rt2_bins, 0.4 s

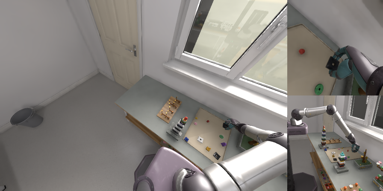R 691 -212 78, 0 0 -100, 100 9 0, 42, tips 15 17 124, 23 74 125, 6 74 125, -10 42 56, -22 41 51. Base. Camera 3 198 933, 47 37 -80, 61 -79 0

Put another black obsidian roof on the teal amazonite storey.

0 74 92 175 129 129 122 182 128 128 128 128 128 128 128 128 128 128 128 128 128 129 128 128 128 128
